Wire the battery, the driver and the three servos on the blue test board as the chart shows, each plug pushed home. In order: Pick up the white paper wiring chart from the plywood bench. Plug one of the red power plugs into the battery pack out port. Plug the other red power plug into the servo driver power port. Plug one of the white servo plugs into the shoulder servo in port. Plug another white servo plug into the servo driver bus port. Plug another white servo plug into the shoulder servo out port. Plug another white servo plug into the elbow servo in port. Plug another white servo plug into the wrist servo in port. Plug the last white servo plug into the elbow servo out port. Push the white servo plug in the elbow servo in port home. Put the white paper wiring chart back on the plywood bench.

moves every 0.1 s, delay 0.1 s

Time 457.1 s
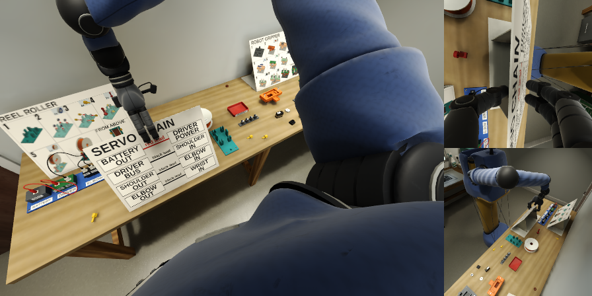C554 R434615348516595473549469418032t500471676i515525678m485525678e522494394

R486451522m500514500e499469485
R485446524e497468483
R487454520e496470483
R491470512e493472482
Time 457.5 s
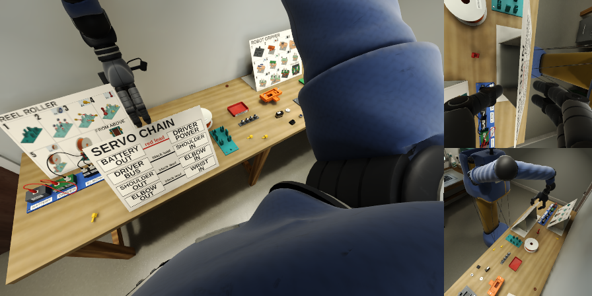C554 R429597357515595473549469418058t500459677i515539678m485539678e523483388

R495484506e493478485
R498493501
hold
hold
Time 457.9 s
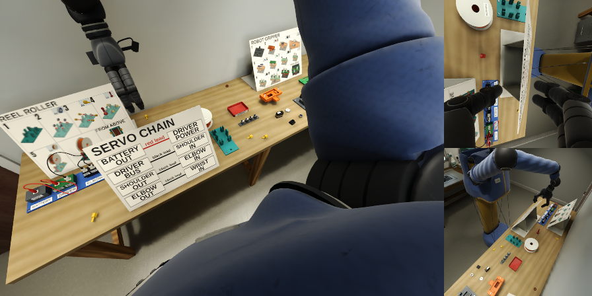C554 R427588361516595473549469418060t500458677i515541678m485540678e521473383

hold
R499499498
hold
hold
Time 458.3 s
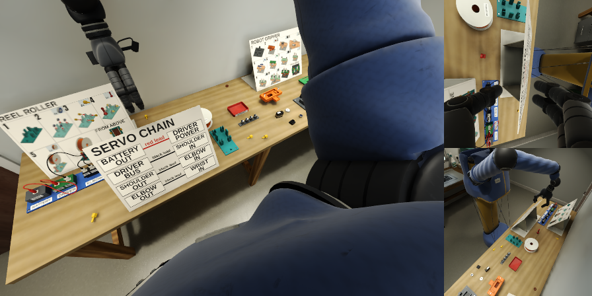C554 R427588361516595473549469418060t500458677i515541678m485540678e521473382

hold
hold
hold
hold
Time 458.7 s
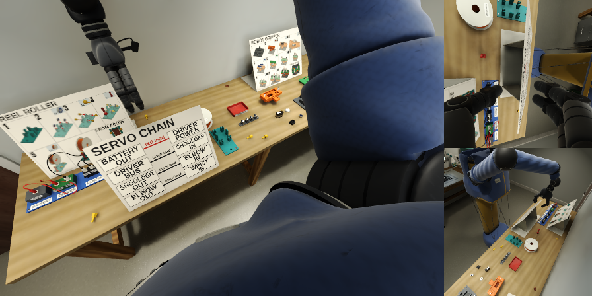C554 R427588361516595473549469418060t500458677i515541678m485540678e521473382

hold
hold
hold
hold
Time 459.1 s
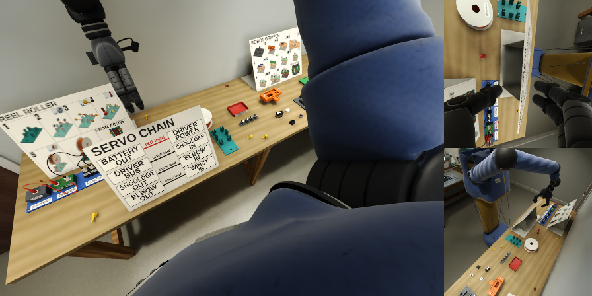C554 R427588361516595473549469418060t500458677i515541678m485540678e521473382

done
